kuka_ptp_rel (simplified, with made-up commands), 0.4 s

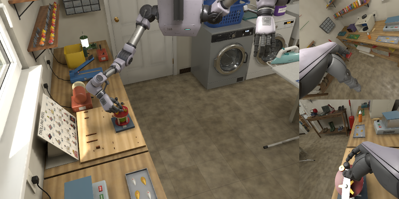R joints 36 22 57 65 -89 -18, 558 -306 176, -40 56 -72, 89 42 -17, 18, tips 15 23 124, 22 69 126, 5 44 69, -12 41 61, -27 39 55. L joints -23 142 75 -27 43 166, 592 425 635, 0 0 -100, -100 0 0, 96, tips 15 12 123, 26 -105 124, 5 -106 125, -16 -106 122, -40 -102 103. Torso joints 754. Base. Camera 1687 240 1127, -77 -24 -59, -24 97 -7

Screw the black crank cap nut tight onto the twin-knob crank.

R: PTP_REL {A1 -0.65, A2 0.58, A3 3.44, A4 0.63, A5 -1.27, A6 2.54}
R: GRIP(17.1)
R: SET_thumb({thumb_x 0.6, thumb_y 1.0, thumb_z 0.0})
R: SET_middle({middle_x 0.0, middle_y -0.9, middle_z 2.8})
R: SET_ring({ring_x 0.1, ring_y -0.3, ring_z 1.8})
R: SET_little({little_x 0.3, little_y -1.1, little_z 2.5})
